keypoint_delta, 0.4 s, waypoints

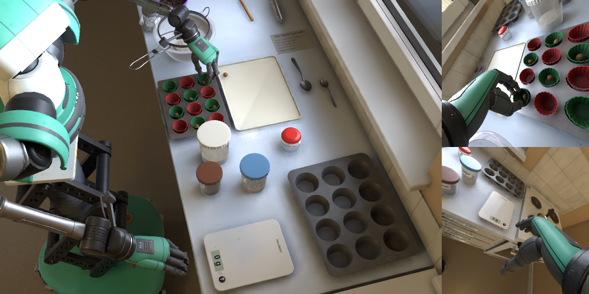R -172 1145 481, 0 100 0, 100 0 10, 96, tips 15 -12 123, 21 106 124, 4 106 125, -13 107 122, -28 104 102. L -82 1290 1218, 0 100 0, -80 0 60, 20, tips 14 -30 124, 23 -64 125, 6 -64 125, -10 -41 63, -22 -39 57. Base. Camera 1338, -2 82 58, 100 2 0

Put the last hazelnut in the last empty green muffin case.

L501498501497500502504500497t500501500i500500500m500499500r500501502l500500501 B500500500
